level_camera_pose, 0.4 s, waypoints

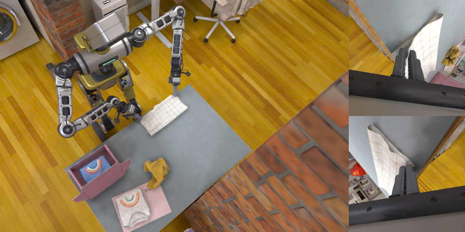R -87 1524 682, 69 70 -16, -68 71 16, 1. L 133 1525 859, 3 70 -72, 3 -72 -69, 7. Base. Camera 1546, 8 90 42, 100 -8 0
R478881421569570484432571516001 L533881465503570428503428431007 B500500500

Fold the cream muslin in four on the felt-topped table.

R478881421569570484432571516000 L533879467503570428503428431014
